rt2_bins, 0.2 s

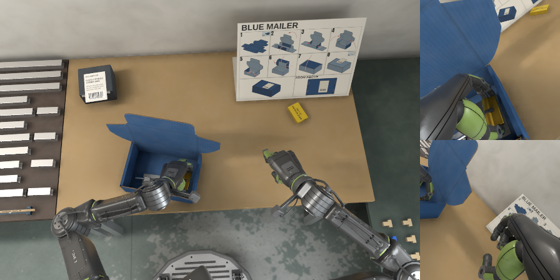R 425 -239 184, 28 13 -95, 86 41 31, 15, tips 17 26 107, 17 68 108, 6 43 74, -10 40 66, -21 39 60. L 430 22 62, -4 -18 -98, -97 23 -1, 55, tips 16 -11 124, 24 -80 125, 6 -82 125, -10 -42 56, -22 -42 51. Base. Camera 108 -43 1290, 35 -2 -94, -5 -100 0

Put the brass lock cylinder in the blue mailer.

0 128 128 128 128 128 128 216 128 128 128 128 128 128 128 128 128 128 128 128 128 128 128 128 128 112 128 128 128 149 128 128 128 128 128 128 128 128 128 128 128 128 128 128 128 128 128 128
